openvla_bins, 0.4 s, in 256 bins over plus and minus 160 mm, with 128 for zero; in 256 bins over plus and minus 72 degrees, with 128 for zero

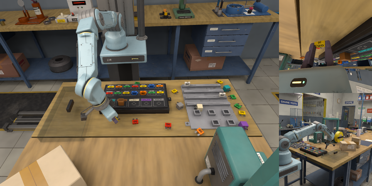R -123 107 761, 34 66 66, -57 -42 71, 26. Base. Camera 1485, -5 -75 -66

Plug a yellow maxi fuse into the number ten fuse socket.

133 108 126 100 122 122 58 128 128 128
